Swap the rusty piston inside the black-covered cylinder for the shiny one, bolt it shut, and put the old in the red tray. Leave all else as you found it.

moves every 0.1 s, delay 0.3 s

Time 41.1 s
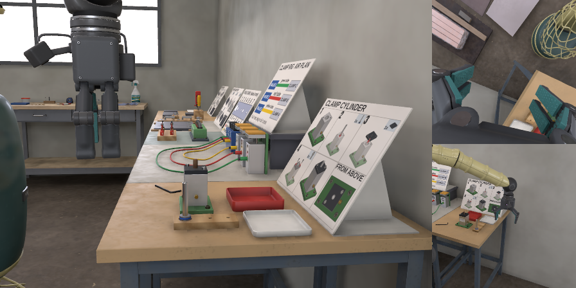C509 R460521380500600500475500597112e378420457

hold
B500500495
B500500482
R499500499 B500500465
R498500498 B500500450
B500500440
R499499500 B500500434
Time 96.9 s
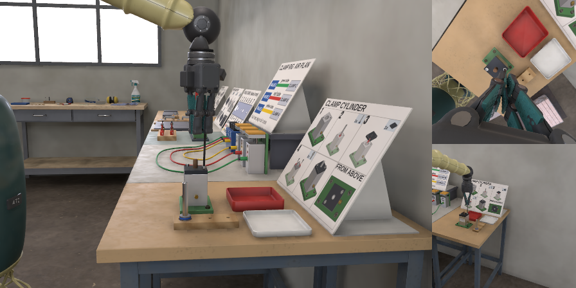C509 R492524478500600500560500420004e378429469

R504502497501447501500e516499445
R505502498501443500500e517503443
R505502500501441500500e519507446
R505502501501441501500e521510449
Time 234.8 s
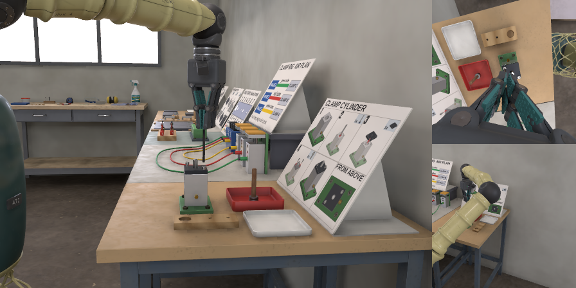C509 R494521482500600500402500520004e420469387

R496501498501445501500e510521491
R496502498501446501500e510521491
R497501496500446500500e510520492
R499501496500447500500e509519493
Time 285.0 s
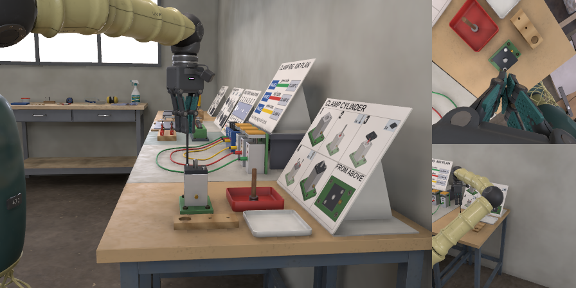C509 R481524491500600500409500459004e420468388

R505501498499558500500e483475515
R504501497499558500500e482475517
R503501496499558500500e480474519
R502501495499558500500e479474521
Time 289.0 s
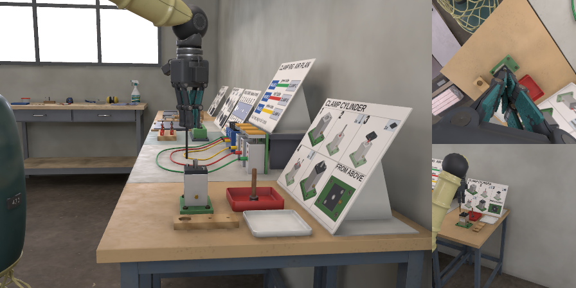C509 R485521487500600500555500583004e393436415

R499501505501442501500e525525475
R499501505500442501500e524526478
R498501505500442500500e522526480
R496501505501442500500e521526482
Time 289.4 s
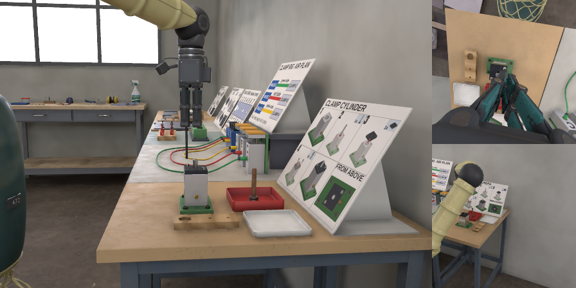C509 R485521489500600500472500596004e403446402

R496500503501442501500e520525483
R496501502500442501500e519525485
R496501502500442501500e518525486
R495501501500443500500e517525487
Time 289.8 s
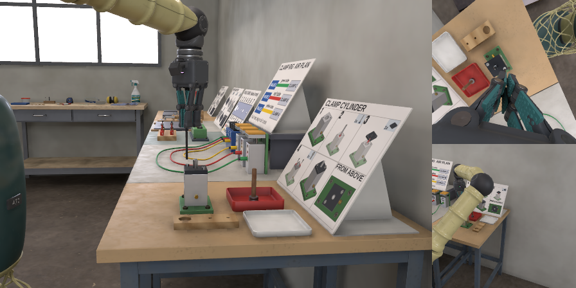C509 R484521490500600500413500550004e412457394

R495500500501445500500e515524487
R495501499501445501500e515524489
R496501498500444501500e514524490
R497501497500444500500e514524491
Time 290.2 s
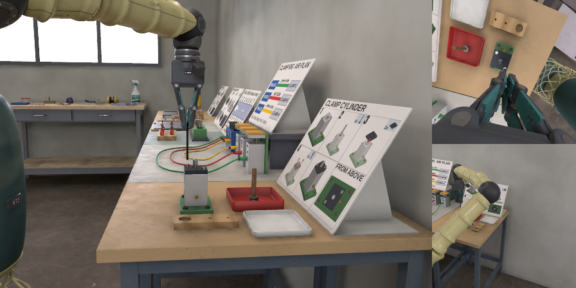C509 R482521490500600500409500458004e419468388

R498501496500445500500
R499501495500446501500e512523492
R500501496500446501500e513525493
R501502496501449501500e511523494
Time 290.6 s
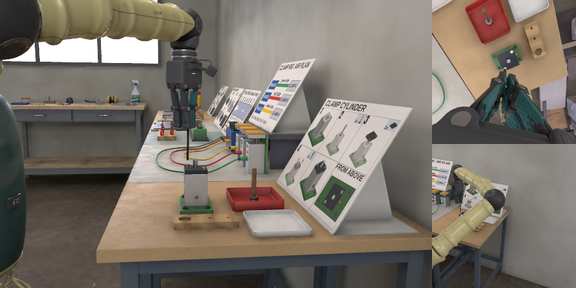C509 R481521489500600500461500408004e425478383

R500501496500452501500e510520496
R500501497500459500500e508516497
R501501499500470500500
R501501499500482500500
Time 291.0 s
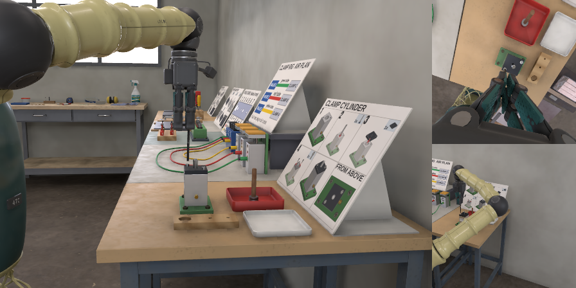C509 R481522487500600500543500410004e430488381

R500502500
R500503500
R500504500500500500500
R500504501
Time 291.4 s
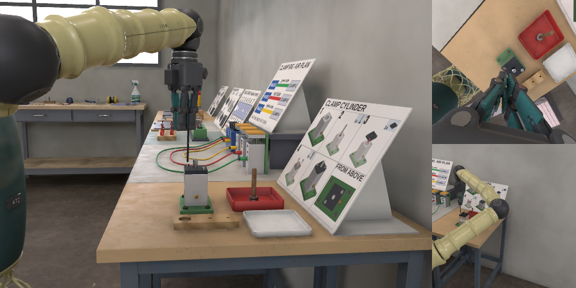C509 R481523486500600500562500422004e431491380

R499504501
R500504500
R500503500
hold
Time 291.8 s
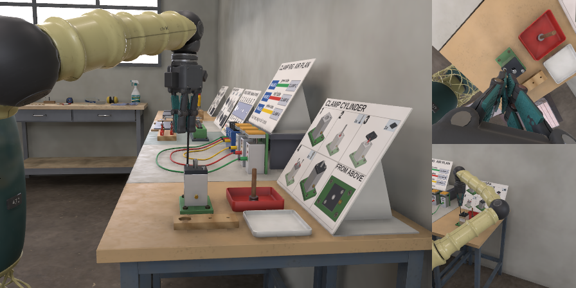C509 R481524486500600500562500422004e431491380

hold
R500501501499510500500e500500501
R499501502500521500500
R498501503500531500500
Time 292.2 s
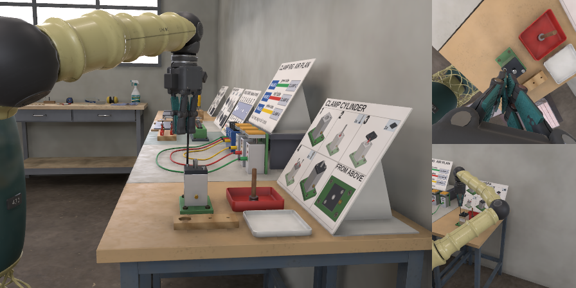C509 R481524486500600500561500421004e431492379

R498501504499539499500e493485503
R499501505499543500500e494485504
R500501505500543500500e493483505
R500501504500543500500e492482506
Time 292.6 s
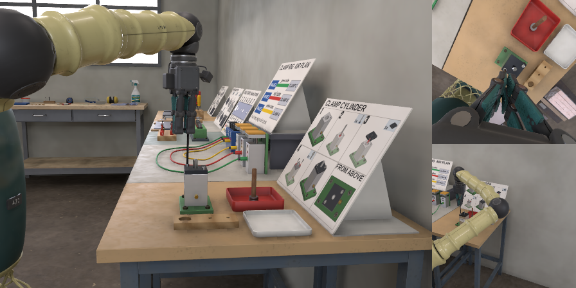C509 R480525487501600500524500403004e429487380

R501501504500542500500e492483506
R501500503500534500500e494487506
R501500503500524500500
R500500502500514501500
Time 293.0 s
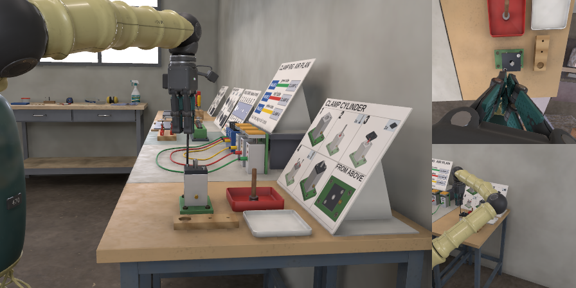C509 R480525489500600500457500410004e426480382

hold
hold
R500500500500496501500
R499499500500491501500
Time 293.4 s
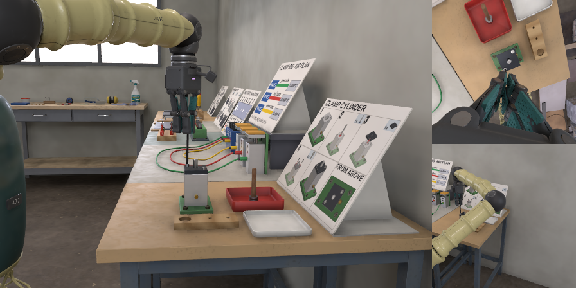C509 R481525490501600500444501417005e425478383

R499496500500490500500
R499494500500491500500
R499490500
R500490500
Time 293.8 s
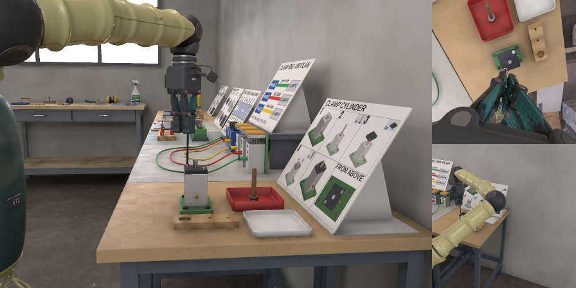C509 R480524489500600500453500412004e425478383

R500493500
R500497500
hold
hold
